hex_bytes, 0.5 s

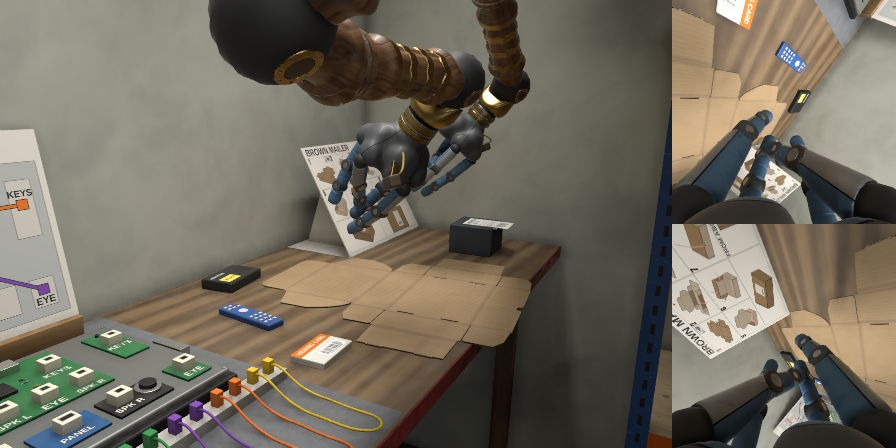R 200 189 1347, -65 74 17, -11 13 -98, 0, tips 0 29 159, 32 5 190, -1 38 190, -32 4 190. L 22 189 973, -54 74 40, -70 -13 -70, 0, tips 0 -25 163, 32 -5 189, -1 -35 190, -32 -4 189. Base. Camera 401, 0 22 98, 100 -1 0

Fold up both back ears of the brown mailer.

959848981800800800FFF8008008008008008008008008008008008009557BA982800800800FFF800800800800800800800800800800800800800800800
